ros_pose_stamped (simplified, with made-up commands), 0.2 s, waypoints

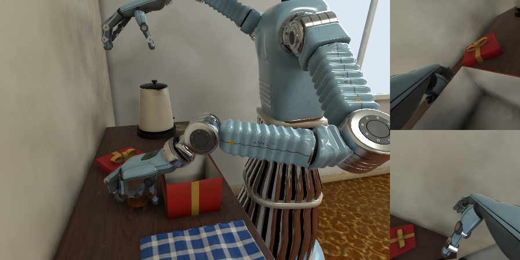R 558 88 1107, 0 0 -100, 100 0 0, 108, tips 16 23 126, 25 155 127, 7 155 127, -11 156 122, -28 156 103. L 497 365 765, 0 0 -100, -98 19 0, 68, tips 16 -46 128, 26 -131 127, 7 -131 127, -10 -63 72, -21 -60 63. Camera 360 820 1112, 0 -93 -36, -100 0 0
right_pose: {position: {x: 0.5578, y: 0.0880, z: 1.1068}, orientation: {x: -0.707, y: -0.707, z: 0.000, w: 0.000}}
right_gripper: {position: 0.1080}
right_thumb: {thumb_x: 0.0161, thumb_y: 0.0228, thumb_z: 0.1263}
right_index: {index_x: 0.0249, index_y: 0.1553, index_z: 0.1273}
right_middle: {middle_x: 0.0066, middle_y: 0.1551, middle_z: 0.1273}
right_ring: {ring_x: -0.0114, ring_y: 0.1558, ring_z: 0.1225}
right_little: {little_x: -0.0280, little_y: 0.1559, little_z: 0.1030}
left_pose: {position: {x: 0.4972, y: 0.3648, z: 0.7648}, orientation: {x: 0.637, y: -0.770, z: 0.000, w: 0.002}}
left_gripper: {position: 0.0685}
left_thumb: {thumb_x: 0.0158, thumb_y: -0.0463, thumb_z: 0.1278}
left_index: {index_x: 0.0259, index_y: -0.1313, index_z: 0.1272}
left_middle: {middle_x: 0.0068, middle_y: -0.1312, middle_z: 0.1274}
left_ring: {ring_x: -0.0096, ring_y: -0.0631, ring_z: 0.0717}
left_little: {little_x: -0.0206, little_y: -0.0603, little_z: 0.0631}

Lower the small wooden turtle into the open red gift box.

right_pose: {position: {x: 0.5577, y: 0.0882, z: 1.1068}, orientation: {x: -0.707, y: -0.707, z: 0.000, w: 0.000}}
left_pose: {position: {x: 0.4969, y: 0.3654, z: 0.7646}, orientation: {x: 0.638, y: -0.770, z: 0.000, w: 0.002}}
left_gripper: {position: 0.0662}
left_thumb: {thumb_x: 0.0159, thumb_y: -0.0488, thumb_z: 0.1278}
left_index: {index_x: 0.0259, index_y: -0.1289, index_z: 0.1271}
left_middle: {middle_x: 0.0068, middle_y: -0.1291, middle_z: 0.1275}
left_ring: {ring_x: -0.0098, ring_y: -0.0630, ring_z: 0.0719}
left_little: {little_x: -0.0199, little_y: -0.0605, little_z: 0.0632}
